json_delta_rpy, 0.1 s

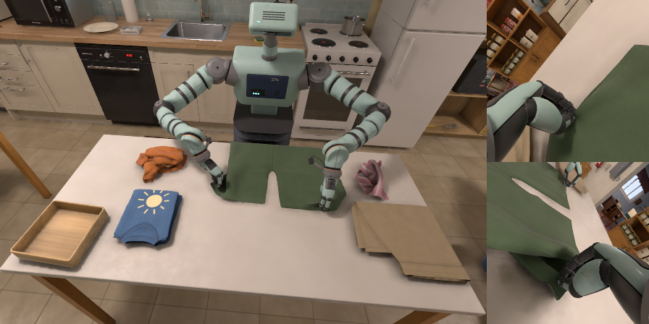R 550 -176 849, 0 0 -100, 59 81 0, 0, tips 14 36 102, 17 48 105, 3 47 105. L 609 238 842, 0 0 -100, -100 6 0, 0, tips 12 -41 100, 18 -47 105, 5 -47 104. Base. Camera 1207 -28 1610, -72 -5 -70, -9 100 2

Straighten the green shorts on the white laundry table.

{"right": {"position": {"x": 4.1, "y": -2.9, "z": 4.6}, "rotation": {"roll": 0.0, "pitch": 0.0, "yaw": 3.1}}, "left": {"position": {"x": 1.0, "y": -1.0, "z": 1.8}}}
